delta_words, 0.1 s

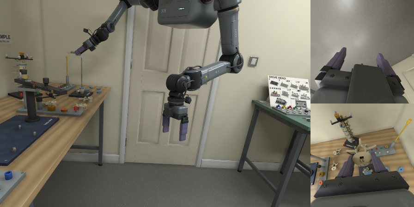R -530 86 1320, -76 64 -6, -7 1 100, 51. L 113 329 689, 6 99 -8, -58 11 81, 94. Base. Camera 1213, 3 29 96, 99 -11 0

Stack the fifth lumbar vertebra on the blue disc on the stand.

R right 8 away 1 close 10 L right 0 B500500500
